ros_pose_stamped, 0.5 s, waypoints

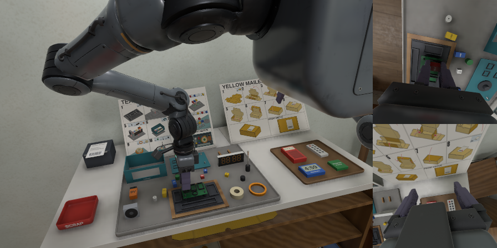R 538 -260 214, 42 0 -91, 0 -100 0, 94. L 302 267 68, -4 7 -100, 100 0 -4, 25. Base. Camera -279 320 557, 90 -12 -42, -18 -98 -10
right_pose: {position: {x: 0.5375, y: -0.2604, z: 0.2142}, orientation: {x: -0.976, y: 0.000, z: -0.217, w: 0.001}}
right_gripper: {position: 0.0940}
left_pose: {position: {x: 0.3018, y: 0.2666, z: 0.0681}, orientation: {x: -0.707, y: -0.706, z: -0.011, w: 0.041}}
left_gripper: {position: 0.0249}
base: {forward: 0.0000, left: 0.0000, turn_left: 0.000}

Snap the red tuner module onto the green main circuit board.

right_pose: {position: {x: 0.5371, y: -0.2600, z: 0.2142}, orientation: {x: -0.976, y: 0.000, z: -0.216, w: 0.001}}
left_pose: {position: {x: 0.3026, y: 0.2658, z: 0.0628}, orientation: {x: -0.708, y: -0.706, z: -0.005, w: 0.015}}
left_gripper: {position: 0.0000}
base: {forward: -0.0002, left: 0.0002, turn_left: 0.000}
